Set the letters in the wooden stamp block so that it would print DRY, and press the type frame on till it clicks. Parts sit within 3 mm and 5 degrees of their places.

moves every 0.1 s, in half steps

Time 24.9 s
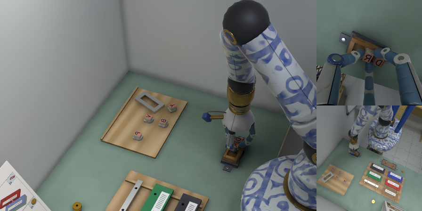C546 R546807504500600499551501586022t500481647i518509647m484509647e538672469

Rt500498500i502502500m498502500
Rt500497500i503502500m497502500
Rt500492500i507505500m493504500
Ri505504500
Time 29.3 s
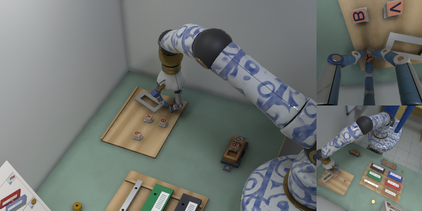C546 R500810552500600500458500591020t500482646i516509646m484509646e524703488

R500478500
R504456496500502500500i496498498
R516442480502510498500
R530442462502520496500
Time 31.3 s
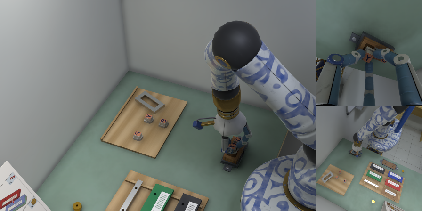C546 R542802499513599506545489588020t500482646i516509646m484509646e531672451

hold
hold
R502504500500502504500
R502508500
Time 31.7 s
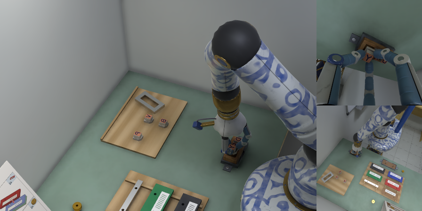C546 R542803499512599506546489588020t500482646i516509646m484509646e532672453

R502508500498502504500i497498499m503497499
R498506498
R496504498
R492502498500500502500
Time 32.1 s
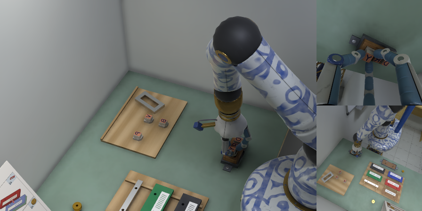C546 R542805499511599505547491588020t500482646i516509646m484509646e532672455

R498504500496500510500
R506508504492500518500
R508510506490500520500
R506508504492500516500
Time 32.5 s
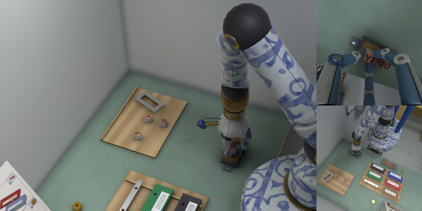C546 R543806499501600500547500588020t500483646i516509646m484509646e539670465

R502504502496500510500
hold
hold
hold
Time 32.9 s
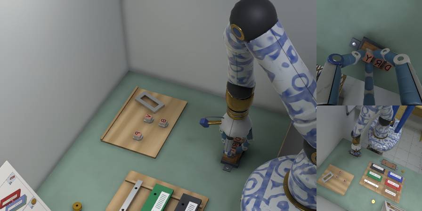C546 R543807499497600498547503588020t500482646i516509646m484509646e542669469

Rt500502499i498499499m502499499
R500498500t500501500i499500500m501500500
Rt500499500i501501500m499500500
Rt500498500i502501500m498501500
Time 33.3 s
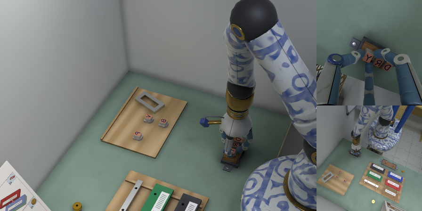C546 R543807499496600498547503588022t500481647i517510647m483509647e542669469

Rt500497500i502501500m498501500
R500498500t500497500i503501500m497502500
Rt500492500i507504500m493504500
R500494500t500487500i511507500m489507500
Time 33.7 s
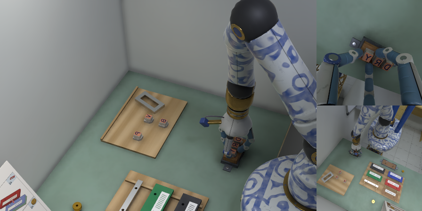C546 R543806499496600498547503588034t500475647i521512647m478512647e542669468

R498476502t500483500i515509500m486509500
R492460508t500482500i516509500m484509500
R472462530500504498500t500486500i514508500m487508500
R450474554500506498500e462518480
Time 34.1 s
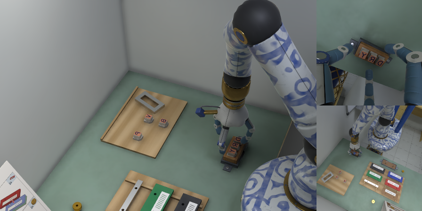C546 R539799504497600498549503587073t500455647i539523647m461522647e542667463

R436488568500508498500t500496500
R430498572500510498500
R428504574500510500500
R428506574502510500500
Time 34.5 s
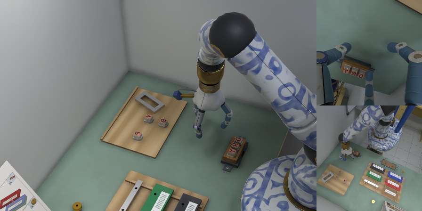C546 R523799520498600498555503583079t500452647i541524647m459524647e531676464

R428506574502510500500
R428506574502510500500
R428506576502510500500
R428506574502510502500
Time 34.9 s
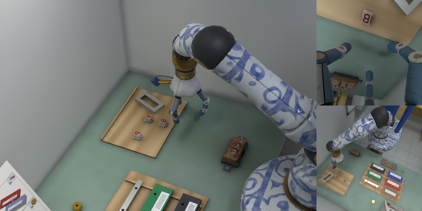C546 R508800536500600499561501579079t500452647i542524647m459524647e522688470

R430506574502512502500
R430508576500512502500
R428508576500510502500
R430510574502510502500
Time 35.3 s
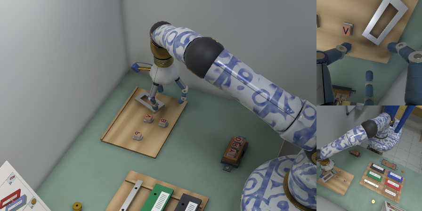C546 R492801552500600499567501574079t500452647i542524647m459524647e519704481

R438516566502508502500
R450520554502508502500
R470528536502506502500
R486532518502504502500
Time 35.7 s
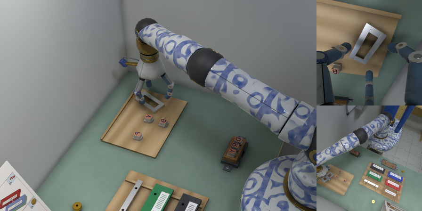C546 R484806562501600499571499570079t500452647i542524647m459524647e521722492

R494522506
hold
hold
R500500502500500502500
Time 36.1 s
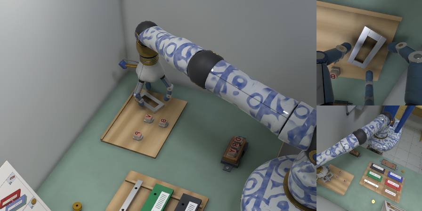C546 R483808562500600500571500570079t500452647i542524647m459524647e521724493

hold
hold
R500510498
R500520498
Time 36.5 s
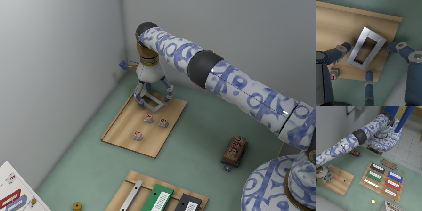C546 R483810562500600500571500570079t500452647i542524647m459524647e521724494

R500522498
R500516500
R500510500
hold
hold
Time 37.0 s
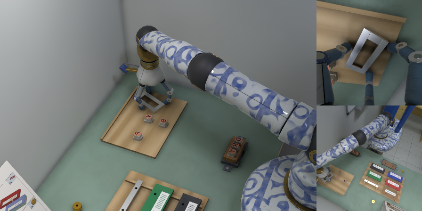C546 R483812562500600500571500570079t500452647i541524646m459524647e521726494

Rt500506500i495497500m505497500
Rt500511500i490494500m510494500
Rt500502500i496498500m504498500
Rt500505499i491495499m508495499
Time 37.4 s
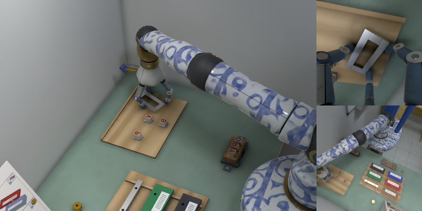C546 R483812562500600500571500570069t500458647i537522646m464522647e521726494

Rt500505499i492495499m507495499
Rt500506499m508495499
R500492498t500507499i493495499
R500476498
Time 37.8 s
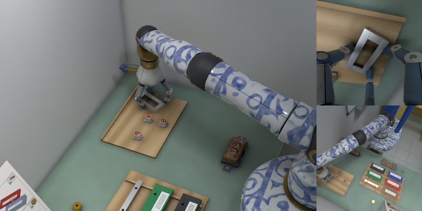C546 R483811562500600500571500570061t500459647i532520646m468520646e521726494

R504452496500504500500t500508499i496496499m504495499e494470486
R512432490500512500500t500507499i497496499
R528436474500522500500
R554460452498530500500
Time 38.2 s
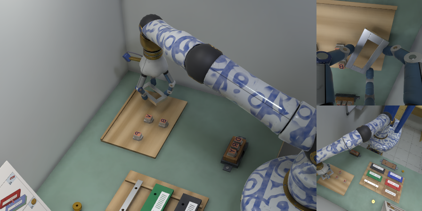C546 R488799558499600500579501561060t500459647i531520646m468520646e519714488

R570484434498534498500
R576494430500538498500i498495499m503494499
R578496430500542496500e496438436
R576498430498542496500e498452442
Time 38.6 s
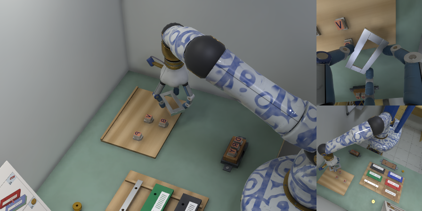C546 R504798543499600501593501535061t500459647i531519646m468520646e518697474

R576498430498542496500e504454448
R576498432498544498500e508456452
R576498432498544498500
R578498430498544496500i499495500m502494499
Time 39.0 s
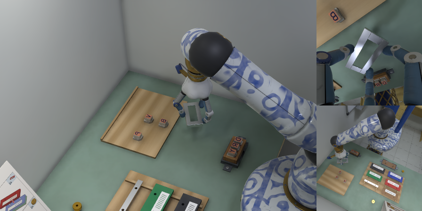C546 R520797528499600500600501504061t500459647i531519646m468519646e520687463

R578498430498544496500
R576498432498542498500
R576498432498540498500
R578498432498538498500
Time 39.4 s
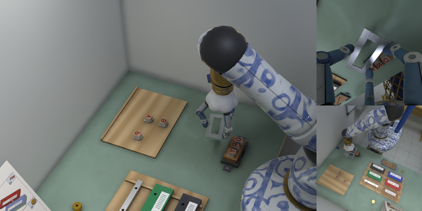C546 R537797513499600500596501473061t500459647i532519647m468519646e526678456

R570504438500536498500e518478478
R558516448500530498500
R540526466498522496500
R520534484
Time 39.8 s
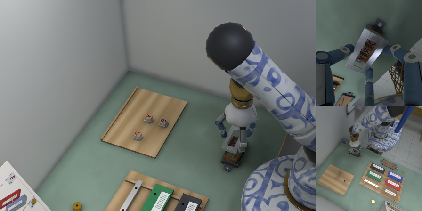C546 R548801503500600500589500455061t500459647i532519647m468519646e529675454

R506530496
R500516500
hold
hold
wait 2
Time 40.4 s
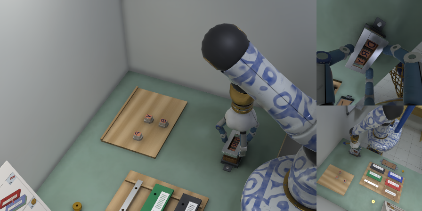C546 R548804503500600500589499455061t500459647i532519647m468519646e527677457

R502504500
R502510498
R502510498
R502508498502500502500
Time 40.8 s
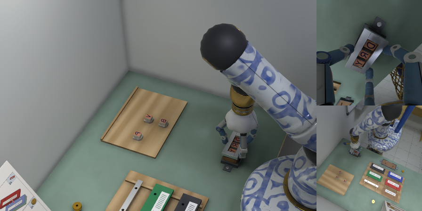C546 R548806502500600500589500455061t500459647i532519647m468519646e526678458

R500506498504500504500
R502504496506500504500
R502502496506500504500
R502502500
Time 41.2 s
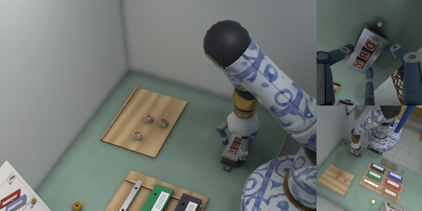C546 R548807502497600504589504455061t500459647i532519647m468519646e528677459

R500504502502500502500
R498502506
R498502506498500498500
R498502504496500496500
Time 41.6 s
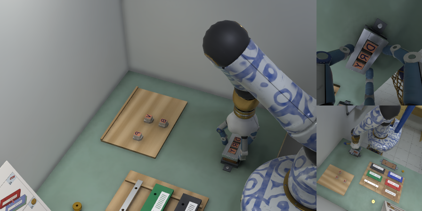C546 R548808503498600503589503455061t500459647i532519647m468520646e527678460

R498502502494502496500
R500502500494502496500
hold
hold
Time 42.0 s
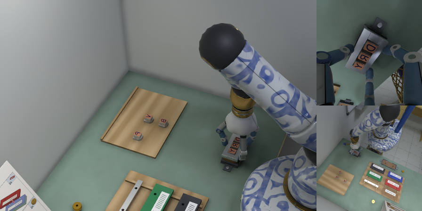C546 R548808503500600500589500454061t500459647i532519647m468519646e526680460

hold
R500504500t500504499i499497499m501497499
R500508500t500501500i500500501m501500500
R500502500t500499500i501501500m499501500
R500494500t500499500i502501500m498501500
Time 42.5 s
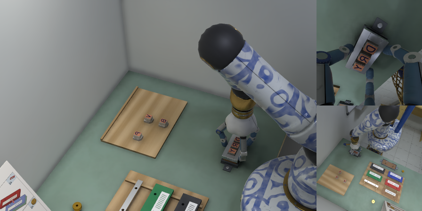C546 R548809503500600500589500454063t500457647i532520647m468521646e525680461

R500484500t500498500i503501500m497501500
R496478502t500497500i503501500m497501500
R484482508t500492500i509505500m492504500
R470490516i509505500m491504500
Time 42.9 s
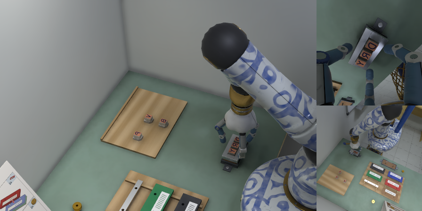C546 R547805503500600500589500454071t500453647i536522647m464522646e526678458

R464498518
R468504516
R480506510
R492508504i501500500
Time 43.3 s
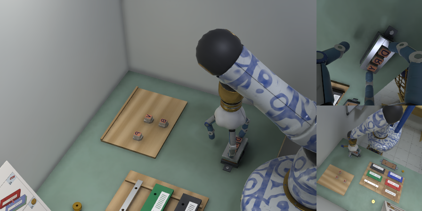C546 R540806507500600500589500454084t500449647i543525647m457525646e524681457

R498512500t500501500
R500516500
R500522500i501500500
R500526500m499500501
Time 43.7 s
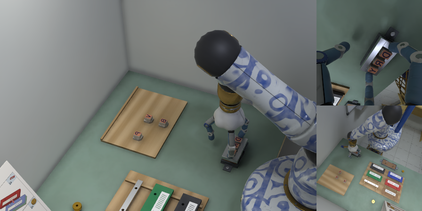C546 R540807507501600500589499454084t500449647i543525645m456525645e523682458

R498526498i502500502
hold
Ri502501503m500502503
Ri503502503
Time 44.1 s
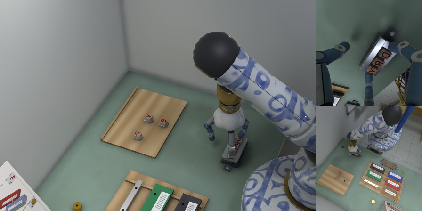C546 R540807507502600500589498454084t500449647i543524644m456524645e522682457

R498522500500498506500t500498500i505503504m498503504
R498508500t500492500i511507504m493507504
R498488500t500489500i516510503m488510503
R498462500506500508500i518511501m485511500
